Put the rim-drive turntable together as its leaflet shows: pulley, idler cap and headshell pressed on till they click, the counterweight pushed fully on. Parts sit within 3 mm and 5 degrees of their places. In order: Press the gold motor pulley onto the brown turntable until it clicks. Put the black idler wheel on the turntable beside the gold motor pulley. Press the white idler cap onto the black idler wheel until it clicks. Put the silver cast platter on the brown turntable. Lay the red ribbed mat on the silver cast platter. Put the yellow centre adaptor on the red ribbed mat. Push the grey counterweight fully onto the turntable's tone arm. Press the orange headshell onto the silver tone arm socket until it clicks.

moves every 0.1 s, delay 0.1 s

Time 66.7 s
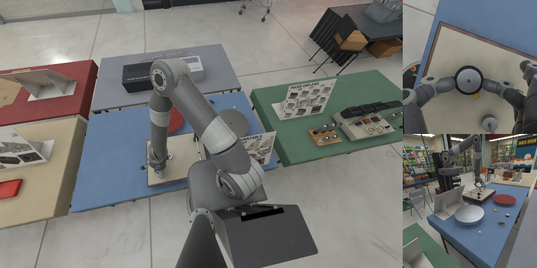C563 R429730298474596488452498588043t500464658i530595676m500530660r470595676e478575336 E490563

R500504500
R500504500
hold
hold
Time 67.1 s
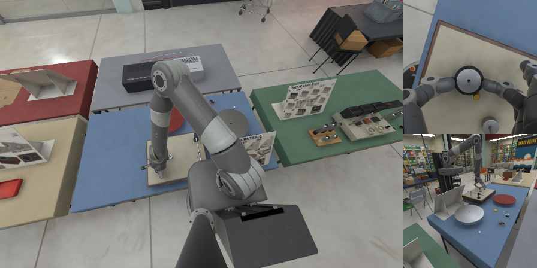C563 R429732298474596488452498588043t500464658i530595676m500530660r470595676e478577337 E490563

hold
R500506500
R500511500
R500509500
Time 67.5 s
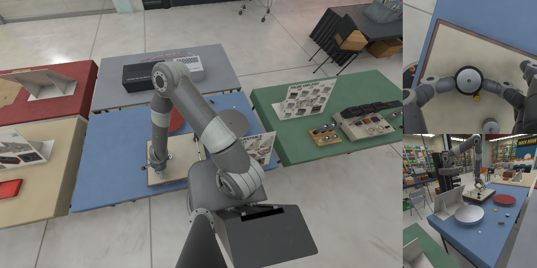C563 R429734298473596489452497588043t500464658i530595676m500530660r470597675e478579338 E490563

R500506500500500500500
hold
hold
hold
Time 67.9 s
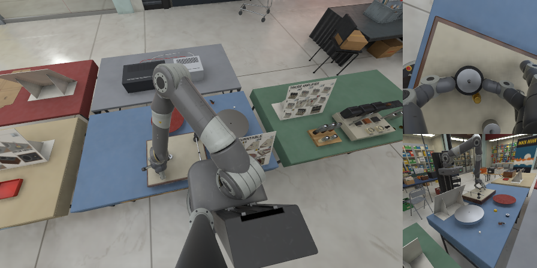C563 R428735299473596491452495588043t500464658i530595676m500530660r470597675e478581338 E490563

Rt500502500m500496499r500499500
Rt500501500m500499500r500500501
Rt500499502m500502500r500500501
Rt500497505m500503500r500499500
Rr500499500
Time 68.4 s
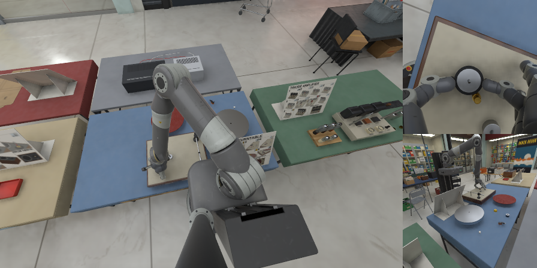C563 R428735299473596491452495588045t500463660i530595676m500532660r470599675e478581339 E490563

Rt500500499m500502500
Rr500497501
Rr500496502
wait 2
R501499500r500495503
R502492501
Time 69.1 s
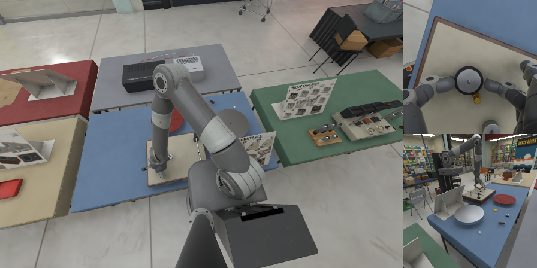C563 R428735298473596490452495588047t500463659i530595676m500533660r470599674e478580338 E490563

R503483501r500495503
R504476501t500500501i500505497m500503502r500504498
R503479501t500499501i500516491r500516491
R502490501t500499501i500517491r500517491
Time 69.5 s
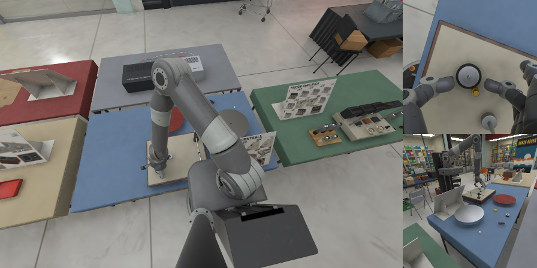C563 R430727299473596489452496588049t500463659i530597675m500535661r470597676e480570334 E490563

Rt500499501i500516490r500516490
Ri500514490r500514490
Ri500512491r500511491
R505496502t500502499m500497500r500510491
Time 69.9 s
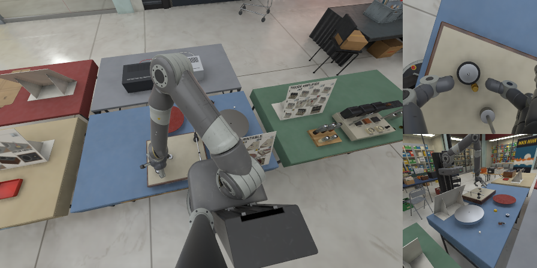C563 R430726299473596489452497588051t500462660i530618662m500536662r470616664e480570334 E490563

R513489508t500506497i500499500m500491497r500504497
R524485516t500502499i500501499m500497499r500503497
R535484524t500506498i500497502m500491497r500501499
R538486530500504500500t500500499i500504497m500502499r500503497
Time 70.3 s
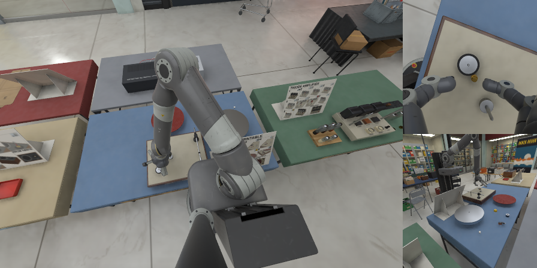C563 R438721304473596489452497588042t500465659i530622659m500531661r470622659e491563336 E490563

R534488533499512500500
R531490535499517500500
R532491537500518500500
R534491538500518500500e546492509
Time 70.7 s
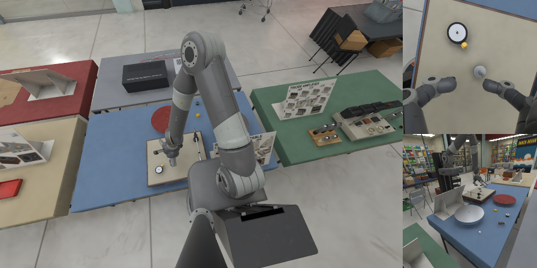C563 R453715319471596494469497595043t500466657i530625657m500532660r470625657e511558342 E490563

R536492538500517500500e544492505
R537493538500516500500e541491500
R537493537500516500500e538490497
R537493537501515500500e535490495
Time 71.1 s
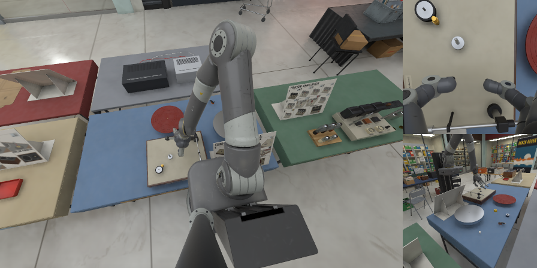C563 R469712336470595501495497600043t500466657i530625657m500532660r470625657e529554343 E490563

R538493537501515499500e531491493
R538494537500515499500e528492492
R538495536500514500500e525493492
R538496536500514500500
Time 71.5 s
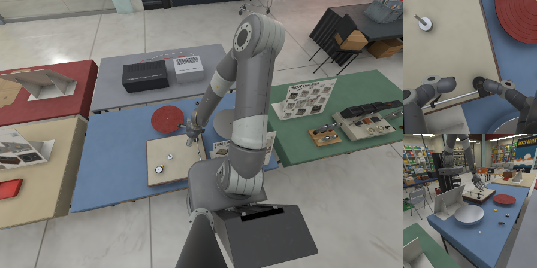C563 R485709353472596508518497598043t500466657i530625657m500532660r470625657e542551340 E490563

R539496536500514500500
R539497536501514500500
R539497536501514500500
R539498535500514500500
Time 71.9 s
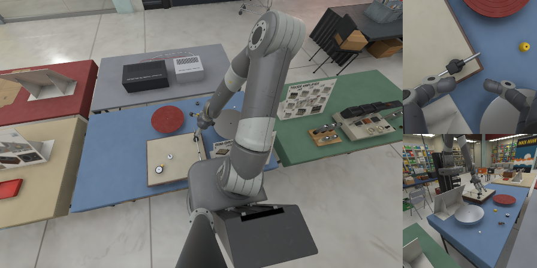C563 R503707369474595514538497592043t500466657i530625657m500532660r470625657e549549337 E490563

R539499535500514500500
R539500535501514499500
R540501535501514499500
R540502535500514500500
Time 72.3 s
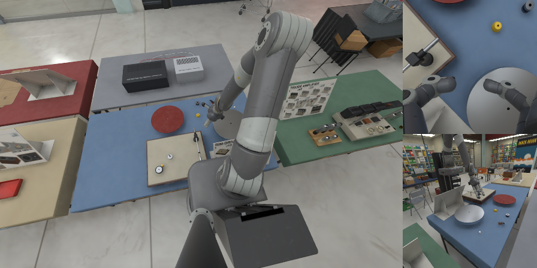C563 R520707385478595520557496582043t500466657i530625657m500532660r470625657e551550337 E490563

R539503535500514500500
R539504535501514499500
R540506534501514499500
R540508535501515500500
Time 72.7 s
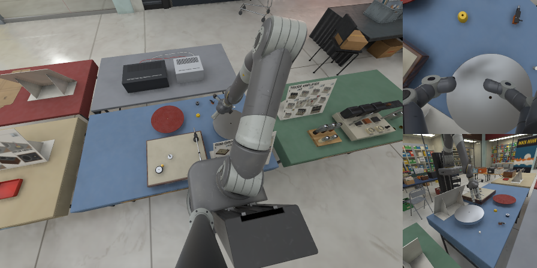C563 R538709400482595524574497568043t500466657i530625657m500532660r470625657e551554342 E490563

R539510535501516500500
R538512534501516499500
R536514534501516499500
R536517534501517499500
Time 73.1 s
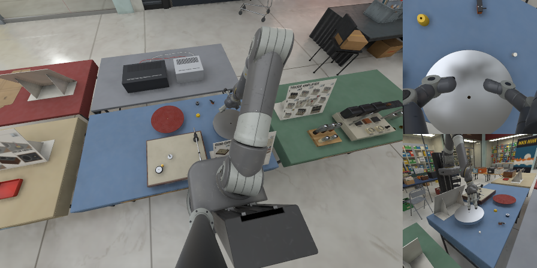C563 R555714416488595528588497548043t500466657i530625657m500532660r470625657e550564349 E490563

R535521533501517500500
R533525532501518500500
R530529531501518499500
R525532528501517499500
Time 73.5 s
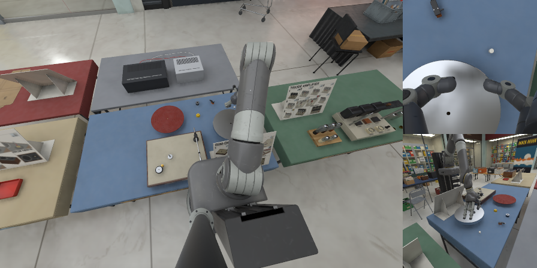C563 R570723431495595530597498523043t500466657i530625657m500532660r470625657e546581358 E490563

R520533525501516499500
R515529519501514499500
R510523513502511499500
R505515508502506499500
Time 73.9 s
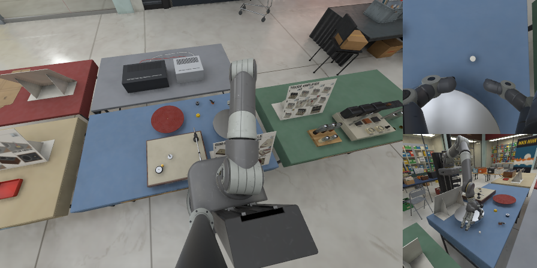C563 R579737440502595530600497501043t500466657i530625657m500532660r470625657e542598364 E490563

hold
R500501500
R499500499500501500500
hold
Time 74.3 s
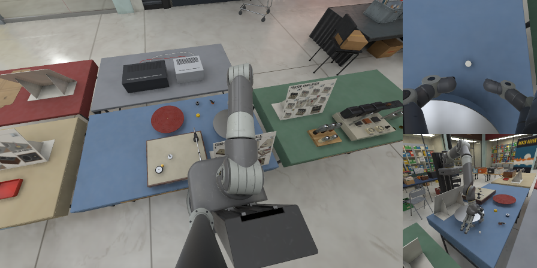C563 R580739442504595531600497497043t500466657i530625657m500532660r470625657e542600364 E490563

hold
hold
R501513505t500506500m500496500
R500526511
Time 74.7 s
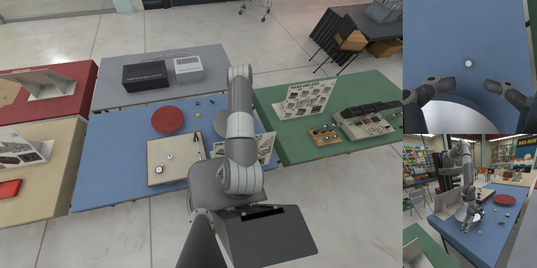C563 R580740442504595531600497496043t500466657i530625657m500532660r470625657e542603365 E490563

R500531513500499500500m500496500
R500526513t500504500m500496500
R501519509m500496501
R500512506m500496500
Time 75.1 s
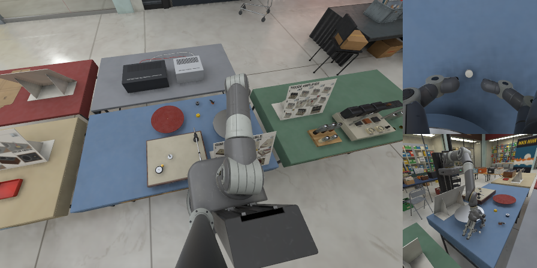C563 R580752447504595530600497497032t500472658i530625657m500527660r470625657e542618366 E490563

R500506503t500503500m500495500
Rm500495500
Rt500503500m500495500
Rt500503500m500495500
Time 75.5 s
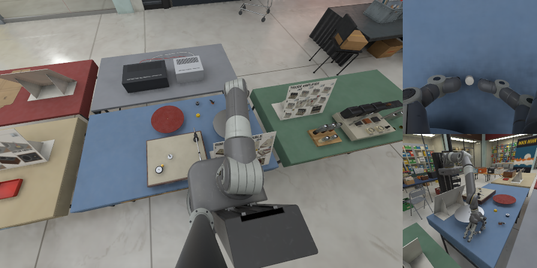C563 R580755448504595531600497497024t500474658i530625657m500522660r470625657e543620366 E490563

Rt500504500m500495500
Rt500504500m500495500
Rt500504500m500495500
Rt500504500m500495500
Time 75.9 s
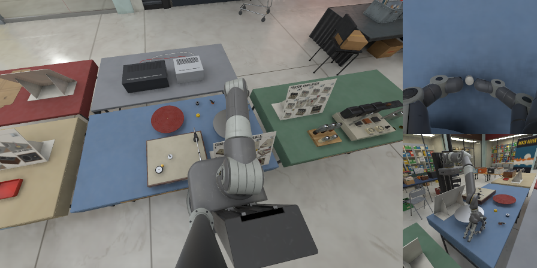C563 R580755448504595531600497497015t500478658i530625657m500516660r470625657e543619366 E490563

Rt500504500m500495500
Rt500504499m500495500
Rt500505499m500495500
R500499500t500502498i500499501m500497498r500499501
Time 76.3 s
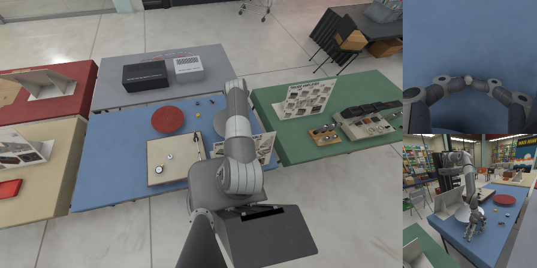C563 R580754449504595531600497497007t500481659i530625657m500512661r470625657e543619366 E490563

R500497498t500505496i500496503m500492494r500494505
R500493496t500508495i500492507m500486491r500493506
R500485493t500508495i500492506m500486491r500492506
R500480490t500510495i500492506m500485491r500492506
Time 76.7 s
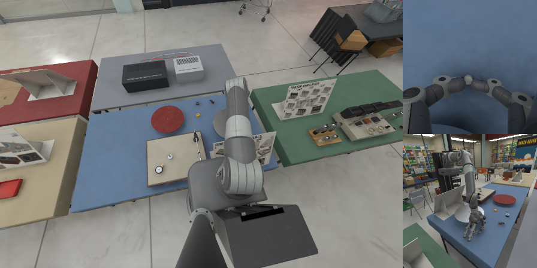C563 R580752447504595531600497497007t500481658i530620661m500512660r470619661e543614365 E490563

R500479490500500500500i500492506r500492506
R500481490i500492505r500492505
R499489494i500492505r500492505
Ri500492505r500492505
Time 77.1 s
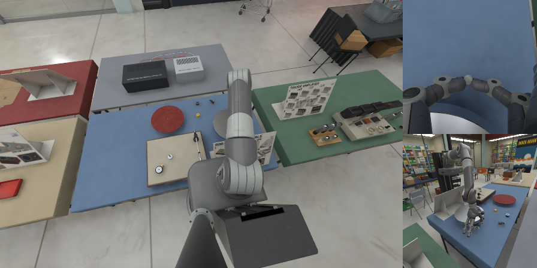C563 R580743443504595531600497497007t500481659i530609669m500512660r470609668e543604365 E490563

R500500500i500492505r500492505
Ri500492505r500492505
Ri500495503r500492504
hold
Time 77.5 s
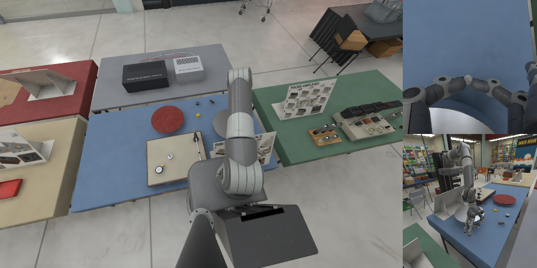C563 R580743443504595531600497497007t500481659i530600674m500512660r470600674e543604365 E490563

R499494499
R497482497500498500500r500498501
R490470490500496500500
R481464480499496500500
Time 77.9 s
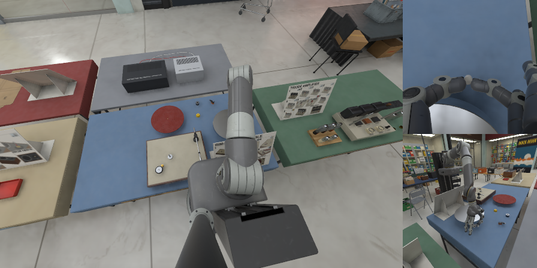C563 R579738442504595531600497499007t500481659i530599675m500512660r470596676e542596363 E490563

R472465473499496500500e487452487
R467470468499495500500e488455485
R464476465498496501500
R464480464498497501500
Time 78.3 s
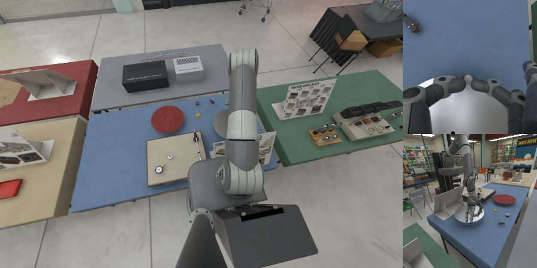C563 R566723430502595531600496506007t500481659i530599675m500512660r470595676e538575356 E490563

R463483463499496501500
R462486462499496501500
R462487462498497500500
R462489462498498500500
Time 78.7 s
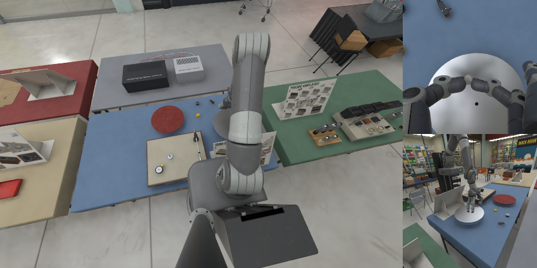C563 R550716413500595530599497511007t500481659i530599675m500512660r470595676e538560348 E490563

R460490462499497501500
R462491461499497501500
R463492461499498501500
R461493462499497501500
